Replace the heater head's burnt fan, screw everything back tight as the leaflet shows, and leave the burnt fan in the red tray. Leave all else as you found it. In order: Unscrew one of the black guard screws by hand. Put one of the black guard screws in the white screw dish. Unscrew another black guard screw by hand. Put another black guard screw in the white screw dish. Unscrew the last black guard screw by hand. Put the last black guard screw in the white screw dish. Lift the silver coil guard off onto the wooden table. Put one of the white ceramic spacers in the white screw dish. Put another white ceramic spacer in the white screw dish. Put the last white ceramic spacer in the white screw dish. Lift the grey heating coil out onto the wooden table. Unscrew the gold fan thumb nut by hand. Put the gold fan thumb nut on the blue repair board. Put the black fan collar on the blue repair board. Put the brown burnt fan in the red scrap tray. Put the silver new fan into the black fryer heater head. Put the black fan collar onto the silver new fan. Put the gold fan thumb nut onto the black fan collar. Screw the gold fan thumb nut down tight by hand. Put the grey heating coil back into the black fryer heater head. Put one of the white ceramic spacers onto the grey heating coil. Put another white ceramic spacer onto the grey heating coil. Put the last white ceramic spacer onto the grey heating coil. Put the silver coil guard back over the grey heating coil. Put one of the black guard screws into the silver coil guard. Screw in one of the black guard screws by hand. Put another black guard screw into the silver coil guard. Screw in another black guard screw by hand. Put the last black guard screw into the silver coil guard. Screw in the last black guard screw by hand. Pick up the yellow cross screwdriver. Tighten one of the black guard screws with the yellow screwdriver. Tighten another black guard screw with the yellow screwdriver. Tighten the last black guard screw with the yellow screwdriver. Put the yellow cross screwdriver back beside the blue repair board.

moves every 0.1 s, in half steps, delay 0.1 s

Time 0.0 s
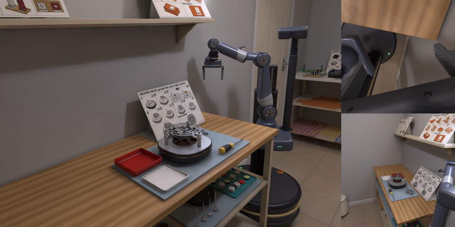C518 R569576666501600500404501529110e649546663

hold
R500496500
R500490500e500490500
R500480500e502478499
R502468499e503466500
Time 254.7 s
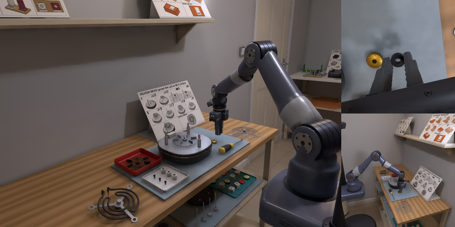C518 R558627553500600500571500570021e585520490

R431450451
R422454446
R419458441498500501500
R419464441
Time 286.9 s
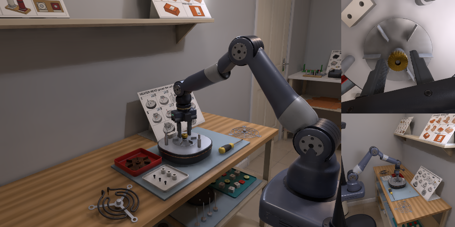C518 R512615521500600501587500549039e566514470

R502498499500382500500
R502498499502382499500
R502498499502384499500
R502498499502382499500
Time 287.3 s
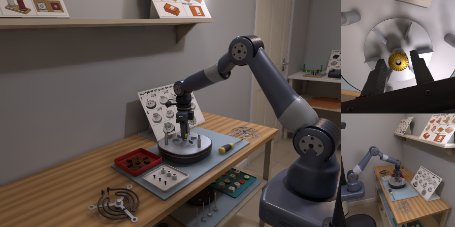C518 R512615521500600500517500599039e566514470

R503500500502382499500
R504500499500382497500
R503498498499384498500
R502498499500382500500
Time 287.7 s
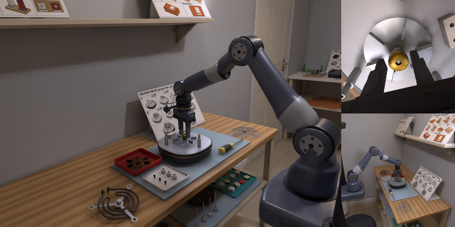C518 R512615521500600500433500574039e566514470

R503498500500384500500
R502498499502382499500
R502498499502382499500
R502498499500382500500
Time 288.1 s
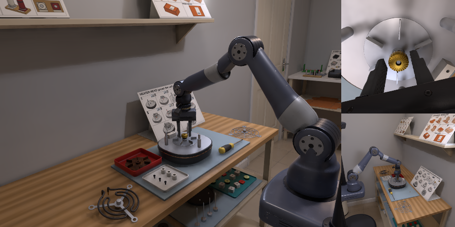C518 R512615521500600500400500494039e566514471

R503498500500410500461
R503498500500456500500
R502498499
hold
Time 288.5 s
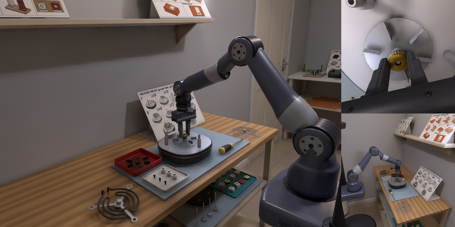C518 R512615521501600500417500445029e566514471

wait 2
R502498499501550502500
R502498499501600502500
R502498499498616501500
R502498499498616501500
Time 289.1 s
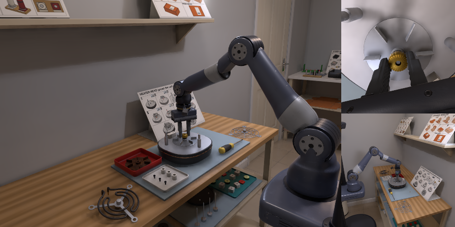C518 R512615521500600500402500479028e566514470

R503498500500618503500
R503498500500618503500
R503498500500618503500
R503498500501618502500
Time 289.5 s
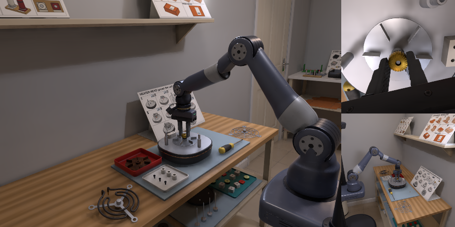C518 R512615521500600500423500563028e566514471

R504498499500620500500
R503498498500618503500
R503498498500616503500
R503498498500618500500
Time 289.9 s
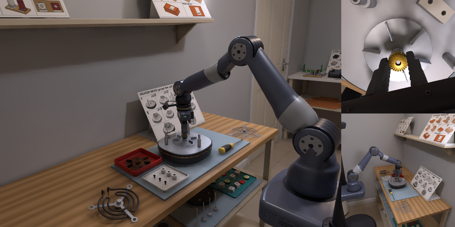C518 R512615521500600500501500600028e566514470

R503498498500618500500
R503498498498620501500
R503498498498618501500
R503498498498616501500
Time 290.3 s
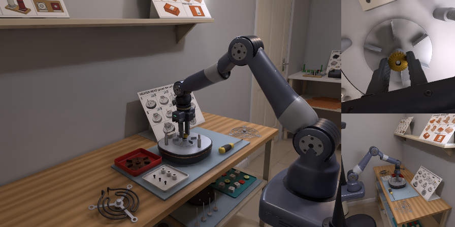C518 R512615521500600501579499561028e566514470

R503498498498616501500
R503498498498618501500
R503498498500618503500
R503498498500618503500
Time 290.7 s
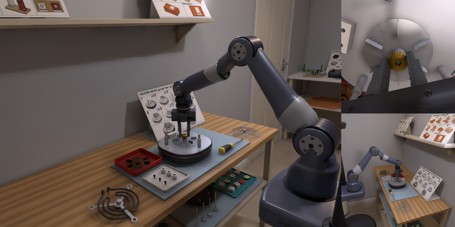C518 R512615521501600500597499477028e565514471

R503498498500618503500
R502498499500618503500
R502498499500618503500
R502498499500618503500
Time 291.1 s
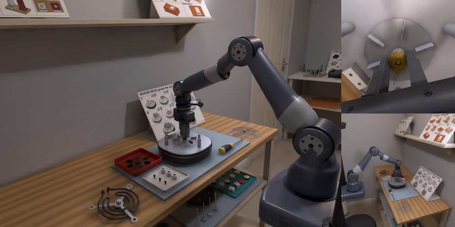C518 R512615521501600500543499410028e565514471

R502498499501620502500
R502498499500610500500
R502498499500568500500
R502498499500524500500
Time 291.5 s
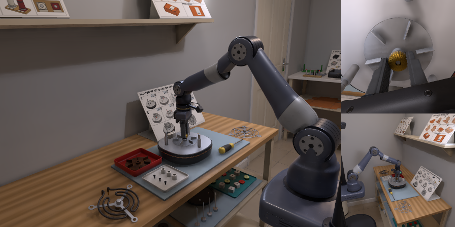C518 R512615521500600500458500409028e565514471

hold
hold
R502498499500498500511
hold
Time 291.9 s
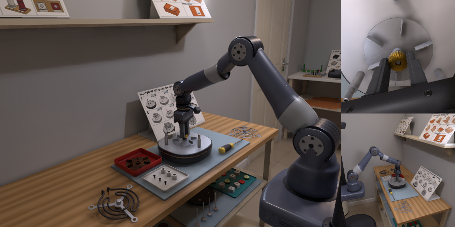C518 R512615521501600500449500414028e565514471

hold
hold
R502500499500492500500
R502500499500450500500
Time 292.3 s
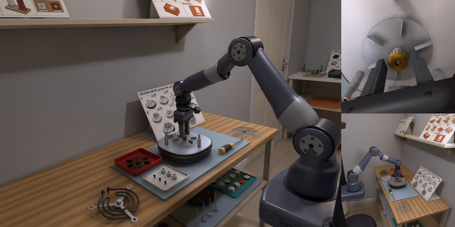C518 R512615521501600500449500414039e565514471

R502498499500406500500
R503498500500386500500
R503498500500382500500
R502498499500382500500
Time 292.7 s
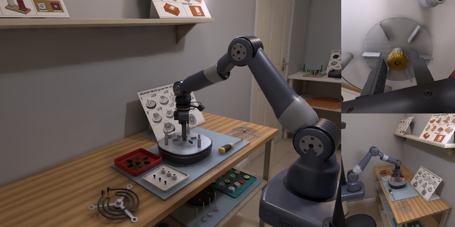C518 R512615521501600500505500400039e565514471

R502498499500384500500
R502498499502382499500
R502498499502382499500
R502498499500382500500
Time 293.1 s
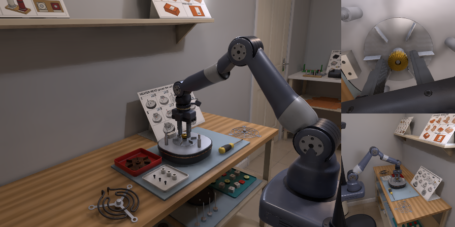C518 R512615521501600500582500442039e565514471

R503500500500380500500
R503500500500382500500
R503498498500384500500
R503498498502382499500
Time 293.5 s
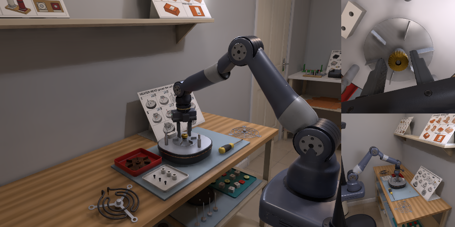C518 R512615521500600500596500528039e565514471

R502498499502382499500
R502498499502382499500
R503498500500382500500
R503498500499382498500
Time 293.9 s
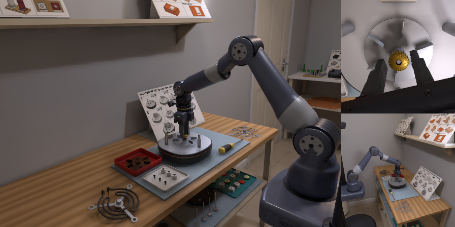C518 R512615521500600500538500593039e566514470

R502500499502382499500
R502500499502382499500
R502498499502382499500
R502498499500382500500
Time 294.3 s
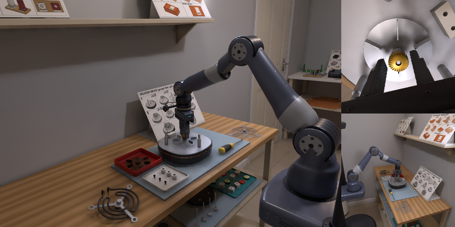C518 R512615521500600500452500588039e566514471

R502498499500384500500
R503498500502382499500
R502498499502380499500
R502498499500382500500
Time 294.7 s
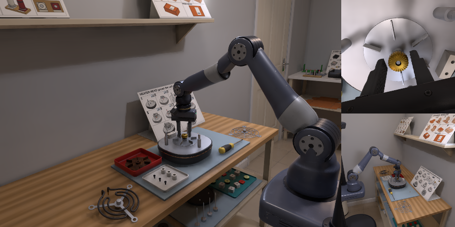C518 R512615521500600500401500517039e565514471

R503498500500390500461
R503498500500432500500
R502498499500476500500
hold
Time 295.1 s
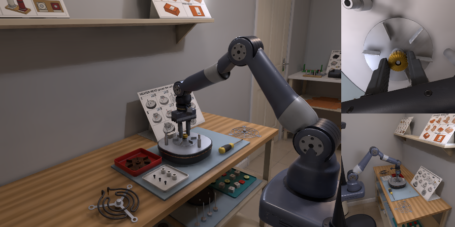C518 R512615521500600499416500446029e565514471

hold
hold
R502498499501532502500
R502498499501564502500
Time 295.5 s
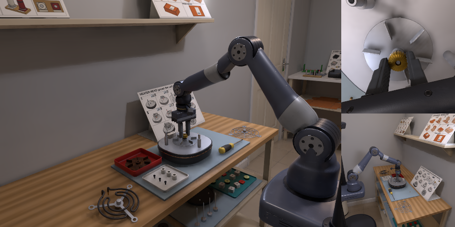C518 R512615521500600500415500447028e565514471

R502498499500574500500
R502498499498574501500
R502498499498572501500
R502498499498572501500
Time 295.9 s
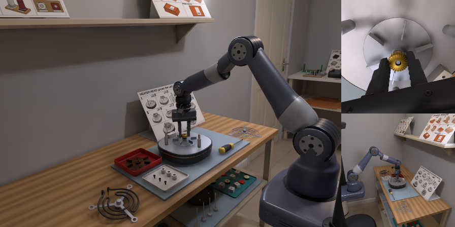C518 R512615521500600500400500499028e565514471

R502498499500572503500
R502498499501574502500
R502498499501574502500
R502498499500572503500
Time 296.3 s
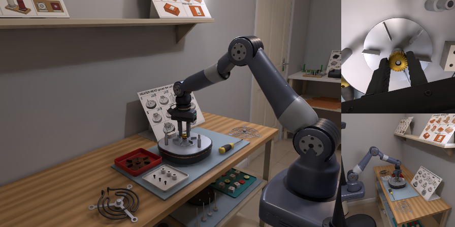C518 R512615521500600500415500552028e565514471

R502498499498556501500
R502498499500540500500
R502498499501532502500
R502498499501530502500
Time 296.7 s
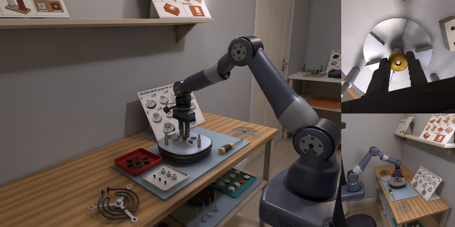C518 R512615521500600500441500581028e565514471

R502498499500532500500
R502498499500532500500
R502498499501532502500
R503498498500532503500
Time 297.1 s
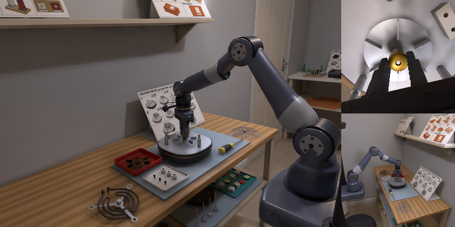C518 R512615521500600500462500593028e565514471

R503498498498532501500
R503498498500532500500
R503498498500530500500
R503498498500532500500
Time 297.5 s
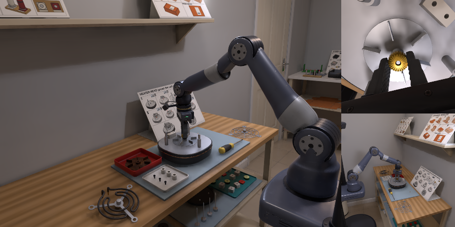C518 R512615521500600500486500599028e566514471

R503498498500532500500
R503498498500530500500
R503498498500524500500
R502498499500490500500
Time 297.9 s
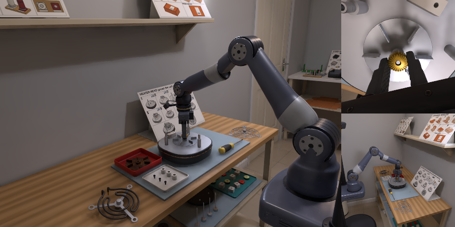C518 R512615521500600500508500600028e566514471

hold
hold
hold
hold
R502498499500512500500
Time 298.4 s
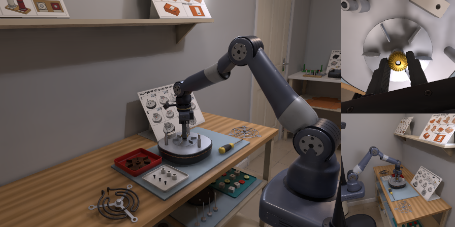C518 R512615521500600500502500600028e566514471

R502498499500526500500
R502498499500532500500
R502498499500534500500
R502498499500534500500
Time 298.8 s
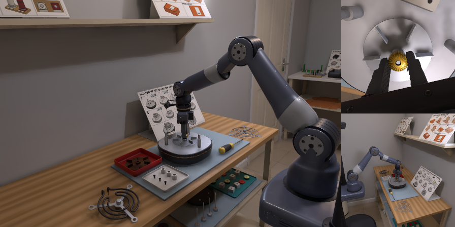C518 R512615521500600500520500598028e565514471

R502498499501532502500
R502498499501520502500
hold
hold
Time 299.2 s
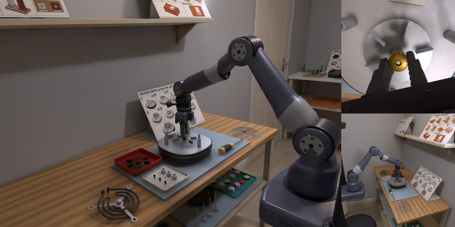C518 R512615521500600501536499593028e565514470

R503498498500504500512
hold
hold
hold
hold
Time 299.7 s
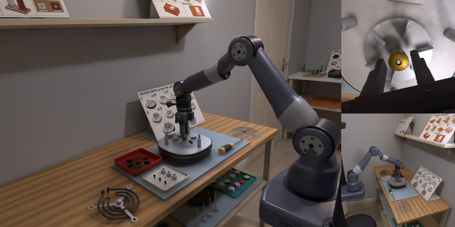C518 R512615521500600501538499593040e566514470

hold
R503492500
R502484499
R499474496
R494466489
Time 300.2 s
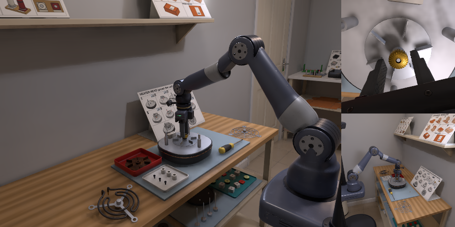C518 R512613521500600501538499593040e566514470

R485460474500502503500
R473460458500506503488
R462470439501508502500
R454482425502510503500
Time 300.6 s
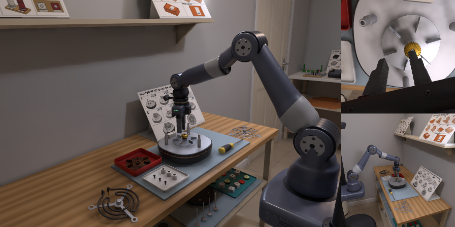C518 R507605514499600501541500591030e567510466

R447496415502510506500
R444506412501510504500
R443516410501510504500
R442522409501512504500
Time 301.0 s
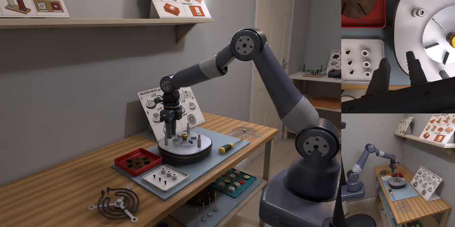C518 R495605496496600503548499588028e564508457

R442522409502512506500
R443520410502510506500
R443522410502510506500
R443522413501510504500
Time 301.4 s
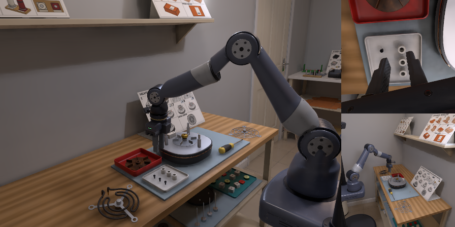C518 R482610475493600505555499584028e557510448

R444522412501510504500
R443522410504512505500
R443522410504512505500
R443522410501510504500
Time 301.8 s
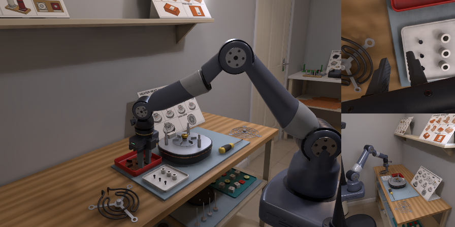C518 R469616456491599508562499578028e548515440

R445520414501510504500
R447520415502510506500
R454518425504510505500
R462514439502508503500
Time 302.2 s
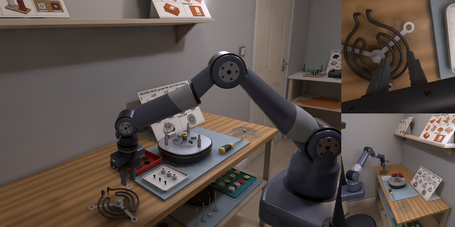C518 R457621437489599511568499573028e540523430

R475510456
R485506474500502503500
R493500488
hold
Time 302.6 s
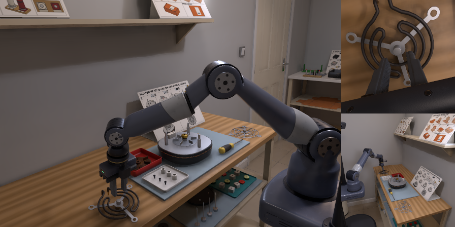C518 R451623428488599512571500571028e535529425

R503498500500500500500
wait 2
R501506502
R501514504
R499524506
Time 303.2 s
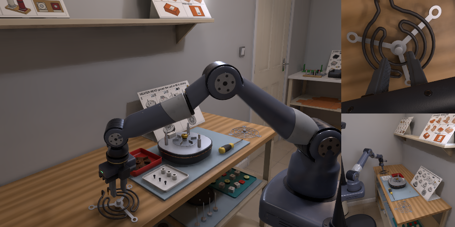C518 R451624428488599512571499571028e535530424

R498532507499500498500
R498536507
R499534506
R500524503
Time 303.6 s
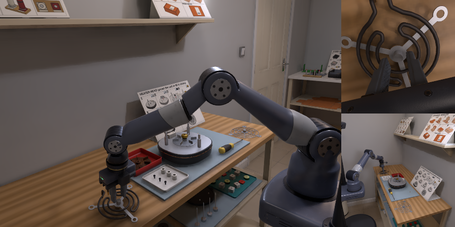C518 R450631429489599512571499571028e532534425

R500516503
hold
hold
R503498500500500500472
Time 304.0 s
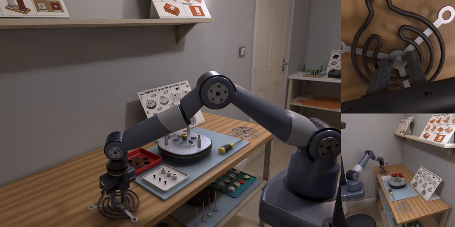C518 R450635430489599512571499571028e531536425

hold
hold
hold
hold
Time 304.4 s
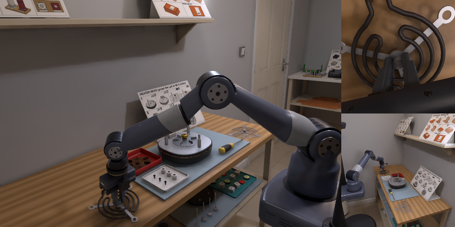C518 R450635430489599512571499571015e531537425

hold
R503492500
R503482500
R504466502
R506454505
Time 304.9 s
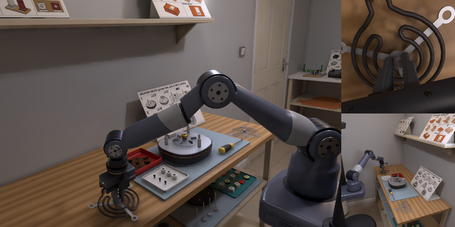C518 R450633430490599512571499571015e531536425

R515442516498502501500
R524436529497502500500
R534436545
R543442558498500497500
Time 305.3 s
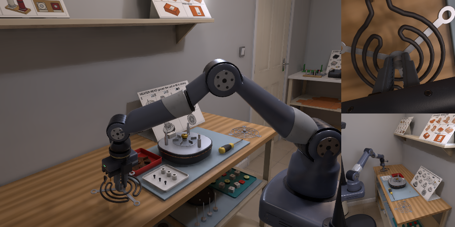C518 R453620435489599511571500570015e536528428

R550448570
R556454578498500497500
R558458581498500497500
R558458581498500497500
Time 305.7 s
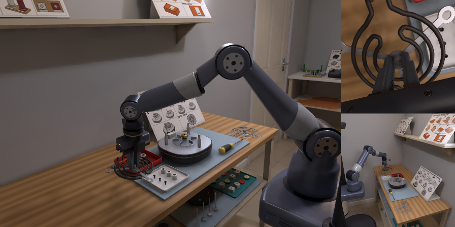C518 R464610451491599509571500570015e545518435

R558458581498500497500
R558460581498500497500
R558460581498500497500
R558460581
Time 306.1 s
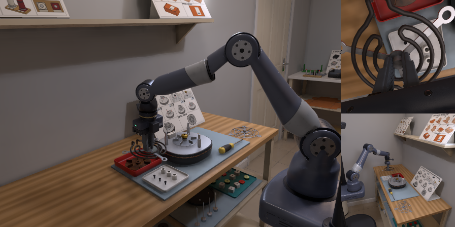C518 R476601469493600506571500570015e554511443

R559464583498500497500
R559470583498500497500
R561478585498500497500
R562484586
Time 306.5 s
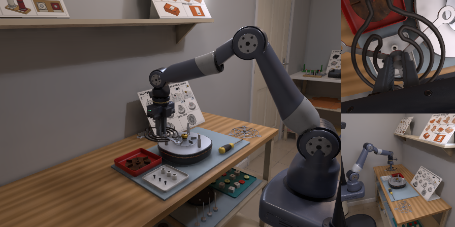C518 R488595487495600504571501570015e562507449

R563490588498500497500
R562494586
R561500585498502497500
R557504580
